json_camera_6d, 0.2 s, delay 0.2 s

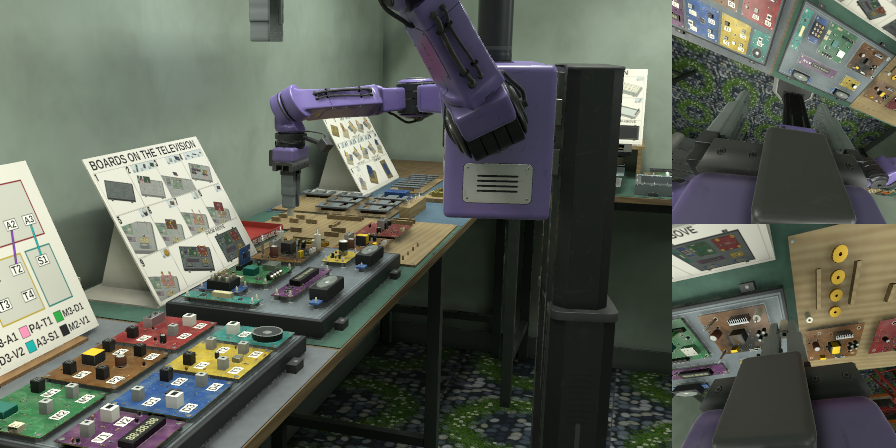R -100 -49 1869, -1 98 21, 33 -19 92, 13. L -106 -294 1310, -1 98 21, 13 -21 97, 94. Base. Camera 1275, 1 -98 -21
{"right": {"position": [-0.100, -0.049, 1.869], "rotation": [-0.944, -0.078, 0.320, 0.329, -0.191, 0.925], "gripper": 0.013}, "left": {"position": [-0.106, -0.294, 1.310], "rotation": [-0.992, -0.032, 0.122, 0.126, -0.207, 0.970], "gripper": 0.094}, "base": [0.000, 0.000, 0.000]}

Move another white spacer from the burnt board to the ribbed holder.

{"right": {"position": [-0.082, 0.012, 1.928], "rotation": [-0.944, -0.076, 0.321, 0.330, -0.196, 0.924], "gripper": 0.000}, "left": {"position": [-0.106, -0.294, 1.309], "rotation": [-0.992, -0.032, 0.122, 0.126, -0.208, 0.970], "gripper": 0.094}, "base": [0.000, 0.000, 0.000]}
